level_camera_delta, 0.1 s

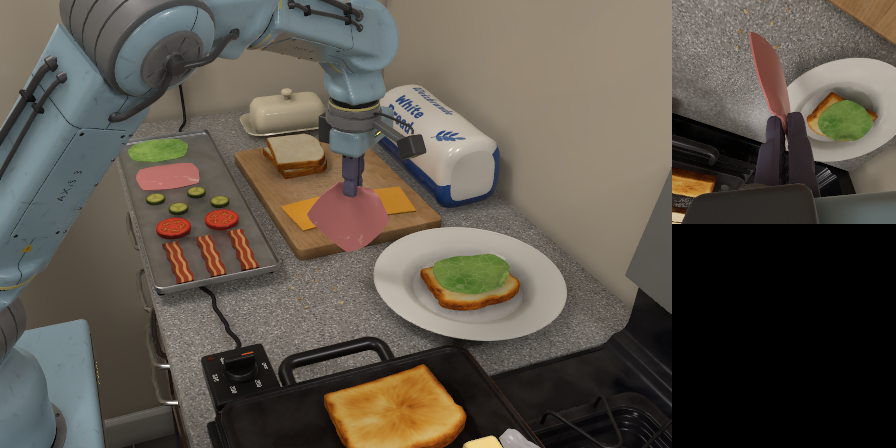R 26 460 843, 0 100 -1, 49 1 87, 4. Base. Camera 626, 1 52 85, 100 -1 0

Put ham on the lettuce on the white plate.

R540503459501501499502 B500500500
